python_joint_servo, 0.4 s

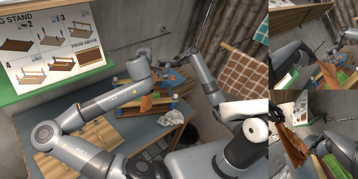R joints 50 25 -5 73 98 -91 9, 614 -54 1098, -59 64 -49, 70 71 9, 0, tips 15 42 123, 24 49 124, 6 50 126, -13 48 121. L joints 67 70 -42 134 49 -65 70, 550 39 1242, 39 -30 -87, -84 27 -47, 0, tips 12 -47 122, 24 -50 124, 6 -54 128, -13 -48 121. Torso joints 660. Base. Camera -51 303 1730, 66 -23 -71, -27 -96 7
right.servo_j([0.881, 0.434, -0.095, 1.282, 1.714, -1.582, 0.162])
right.gripper.move(0.000)
right.move_thumb(0.015, 0.042, 0.123)
right.move_index(0.024, 0.049, 0.124)
right.move_middle(0.006, 0.050, 0.126)
right.move_ring(-0.013, 0.048, 0.121)
left.servo_j([1.165, 1.219, -0.739, 2.346, 0.862, -1.126, 1.221])
left.gripper.move(0.000)
left.move_thumb(0.012, -0.047, 0.122)
left.move_index(0.024, -0.050, 0.124)
left.move_middle(0.006, -0.054, 0.128)
left.move_ring(-0.013, -0.048, 0.121)
torso.move(0.660)
base.move(0.000, 0.000, 0.000)

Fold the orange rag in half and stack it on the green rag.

right.move_thumb(0.018, 0.042, 0.121)
right.move_index(0.024, 0.055, 0.124)
right.move_middle(0.006, 0.058, 0.125)
right.move_ring(-0.014, 0.061, 0.122)
left.move_thumb(0.021, -0.074, 0.109)
left.move_index(0.023, -0.034, 0.117)
left.move_middle(0.006, -0.038, 0.120)
